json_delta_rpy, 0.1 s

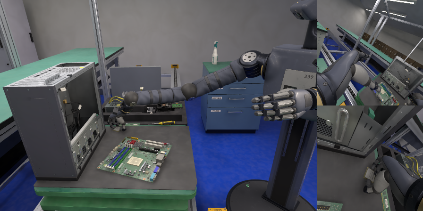R 604 -658 -2, 0 0 -100, 32 -95 0, 21, tips 17 21 107, 17 71 108, 6 44 75, -10 40 66, -21 39 60. L 496 -2 324, 42 -87 -25, -89 -35 -28, 96, tips 15 12 123, 21 -106 124, 4 -106 125, -13 -107 122, -28 -104 102. Camera 1051 216 553, -60 -70 -40, -75 66 -4

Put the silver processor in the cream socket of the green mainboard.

{"right": {"grip": 0.21, "index": {"index_x": 1.0, "index_y": -2.9, "index_z": -1.2}, "middle": {"middle_x": 0.0, "middle_y": -0.1, "middle_z": -2.0}, "ring": {"ring_x": 0.0, "ring_y": 0.0, "ring_z": -1.4}, "little": {"little_x": -0.1, "little_y": 0.0, "little_z": -1.0}}}
